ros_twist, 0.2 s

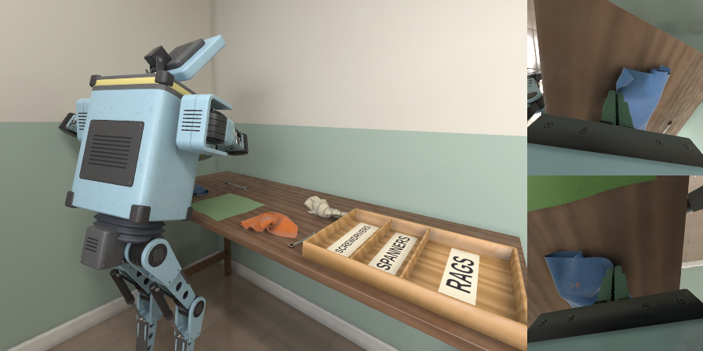R 297 106 871, 13 -4 -99, -95 30 -14, 2. L 345 313 867, 44 -14 -89, 85 -27 46, 2. Base. Camera -687 -756 1246, 90 38 -22, 40 -92 2

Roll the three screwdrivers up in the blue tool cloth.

right_twist: {linear: {x: -0.041, y: -0.070, z: -0.002}, angular: {x: -0.04, y: -0.19, z: 0.00}}
right_gripper: {position: 0.001}
left_twist: {linear: {x: 0.000, y: 0.000, z: 0.000}, angular: {x: 0.00, y: 0.00, z: 0.00}}
left_gripper: {position: 0.000}
cmd_vel: {linear: {x: 0.000, y: 0.000}, angular: {z: 0.00}}
